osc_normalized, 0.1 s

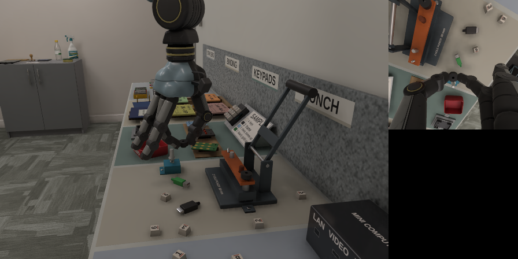R 677 -29 108, 1 1 -100, -92 -38 -1, 15, tips 0 -20 175, 30 102 174, 0 18 177, -30 102 174. Camera 630 -661 351, 11 94 -33, 99 -12 -1

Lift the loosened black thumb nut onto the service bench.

[-0.141, -0.031, -0.013, 0.000, 0.000, 0.000, 1.00, 0.000, 0.000, 0.000, 0.000, 0.000, 0.000, 0.000, 0.000, 0.000, 0.000, 0.000, 0.000]
